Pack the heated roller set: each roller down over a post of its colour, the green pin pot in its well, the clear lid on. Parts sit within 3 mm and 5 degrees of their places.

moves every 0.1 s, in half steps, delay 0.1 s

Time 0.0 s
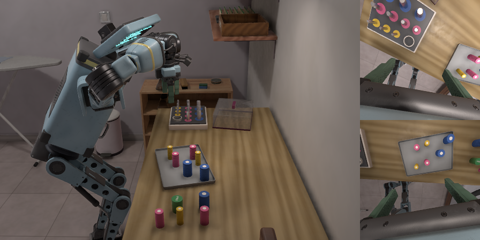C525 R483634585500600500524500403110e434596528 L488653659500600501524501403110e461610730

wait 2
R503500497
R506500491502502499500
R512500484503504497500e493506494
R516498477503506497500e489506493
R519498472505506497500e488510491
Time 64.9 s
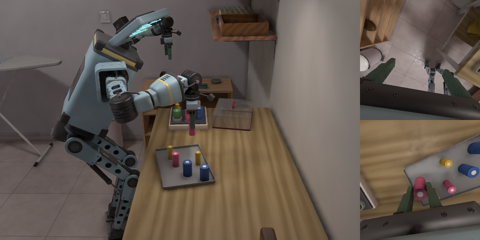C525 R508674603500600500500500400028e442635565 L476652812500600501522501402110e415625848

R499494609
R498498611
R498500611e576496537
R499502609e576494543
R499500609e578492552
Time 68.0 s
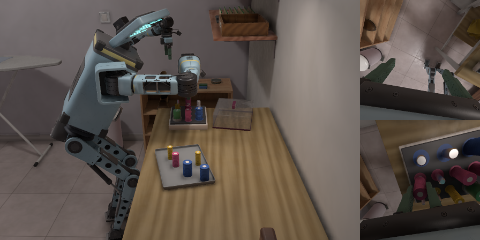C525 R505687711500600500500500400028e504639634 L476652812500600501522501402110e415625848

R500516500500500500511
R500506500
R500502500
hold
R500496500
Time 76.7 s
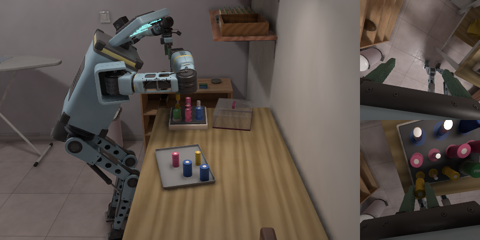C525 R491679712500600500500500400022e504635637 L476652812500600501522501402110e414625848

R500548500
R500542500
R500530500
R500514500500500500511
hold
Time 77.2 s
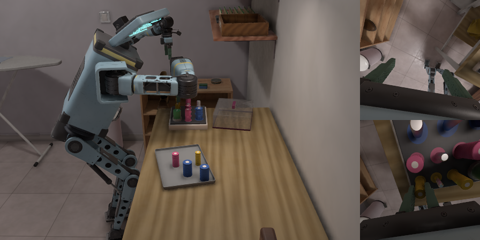C525 R491691712500600500500500400022e504641636 L476652812500600501522501402110e414625848

R500502500
hold
R500496500
R500474500
R501450494
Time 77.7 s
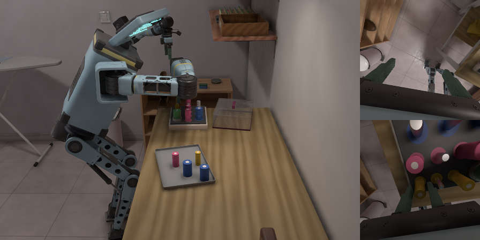C525 R491691712500600500500500400033e504641636 L476652812500600501522501402110e414625848

R506444465
R510454431500500500511
R514474407
R516492397e469496396
R517500393e460500394
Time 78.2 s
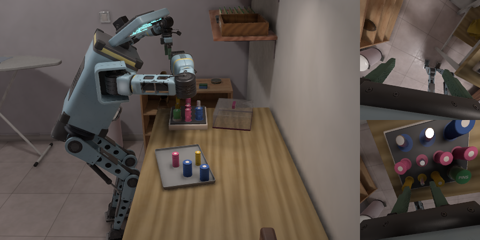C525 R493679699500600500500500400044e501636623 L476652812500600501522501402110e414625849

R517500393e450500391
R517500393
R518500391498500500500
R516500391
R515500393
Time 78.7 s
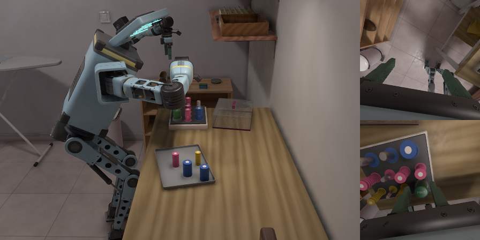C525 R498679670500600500500500400044e487636594 L476652812500600501522500402110e414625848

R517500393
R517500393
R517502393
R517500393
R517498393
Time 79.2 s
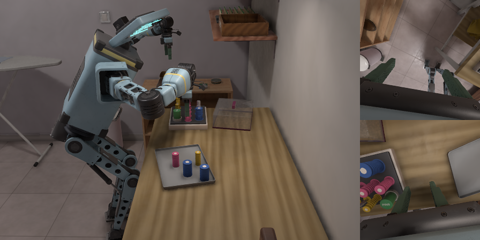C525 R503679640500600500500500400044e464637574 L476652812500600501522500402110e414625848

R517500393
R517500393
R515500393
R515500393
R517500393
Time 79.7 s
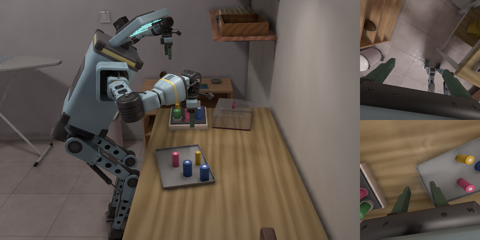C525 R508679611500600501500501400044e446636566 L476652812500600501522501402110e414625848

R517506393
R516514397
R513528411e484506496 Le500500502
R511540429
R508540457
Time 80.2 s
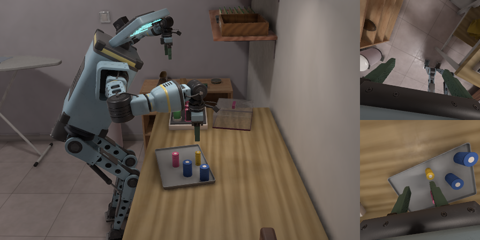C525 R513683582499600501500501400044e438635564 L476652812500600501522501402110e414625848

R502532482
R501516496
hold
hold
hold
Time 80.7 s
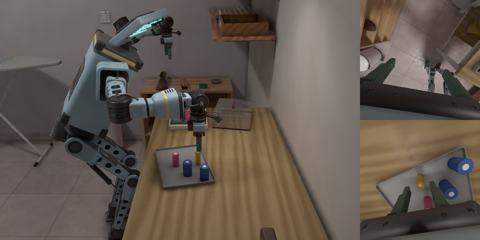C525 R514689576500600500500500400044e438636564 L476652812500600501522501402110e414625848

R498514501
R498528501
R498538501
R500540500
R500534500
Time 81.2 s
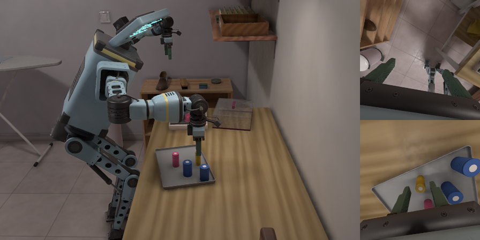C525 R513696577500600500500500400044e437636564 L476652812500600501522501402110e414625848

R500522500
R500510500
hold
hold
R500500500500500500460
R500500500500500500460
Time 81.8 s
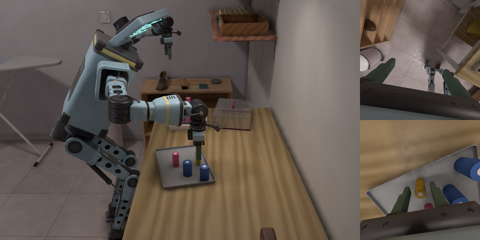C525 R513700577500600500500500400044e438636564 L476652812500600501522501402110e414625848

R500500500500500500460
hold
hold
hold
R500484500
R500458500
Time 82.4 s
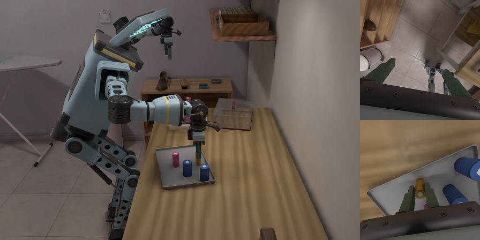C525 R513700577500600500500500400022e438636564 L476652812500600501522501402110e414625848

R498430508
R495408519
R492406541
R488420567
R485444589
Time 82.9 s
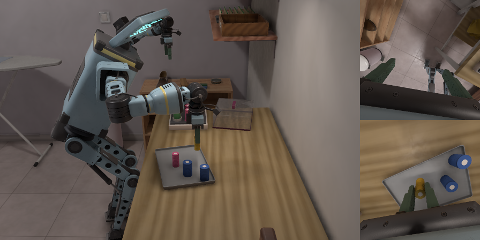C525 R512681581500600500500500400022e438635564 L476652812500600501522501402110e414625848

R484466603
R482484609
R482496611
R482500611
R482502611e555498519 Le500500498
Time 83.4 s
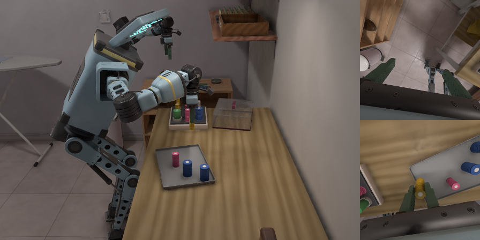C525 R507672609500600499500499400022e446635566 L476652812500600501522501402110e414625848

R481502613e564494524
R481500613e571494531
R482502611
R482500611
R482500611
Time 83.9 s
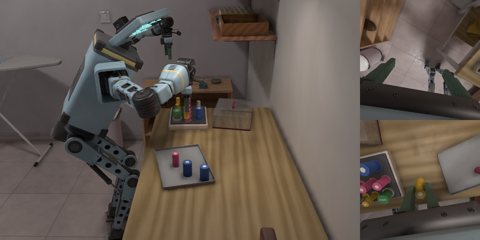C525 R502672640500600499500499400022e465635575 L476652812500600501522501402110e415625848

R481500613
R481500613e580492577
R480500610e574486586
R480500610
R482500611
